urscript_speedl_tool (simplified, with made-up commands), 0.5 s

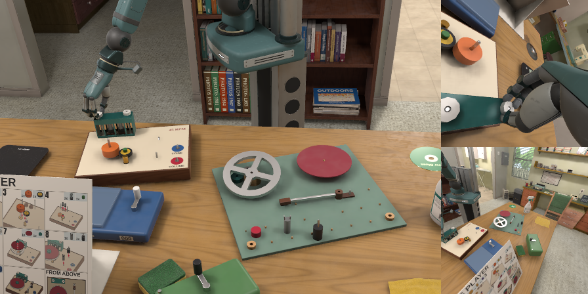R -434 792 1369, -17 98 12, -60 0 -80, 13, tips 14 31 124, 26 58 125, 7 59 125. Base. Camera 924, -4 57 82, 100 6 0

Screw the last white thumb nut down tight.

speedl(in_tool([-0.001, 0.001, 0.000, 0.04, 0.26, 0.35]), a=5)
rq_move(255)
set_thumb([0.000, 0.000, 0.000])
set_index([0.000, 0.000, 0.000])
set_middle([0.000, 0.000, 0.000])
set_base([0.000, 0.000, 0.000])
